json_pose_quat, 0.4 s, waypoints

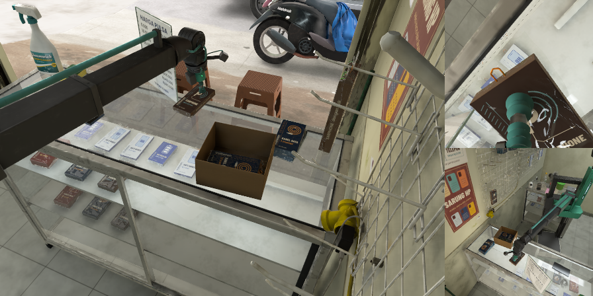R 861 -522 1001, 15 -13 -98, -79 -61 -3, 0. Camera -67 -646 1607, 73 4 -68, 7 -100 2
{"arm": {"position": [0.861, -0.522, 1.001], "rotation": [0.028, 0.893, -0.438, 0.096], "gripper": 0.000}}

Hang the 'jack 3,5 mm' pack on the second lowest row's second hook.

{"arm": {"position": [0.759, -0.535, 1.114], "rotation": [0.095, 0.806, -0.546, 0.210]}}
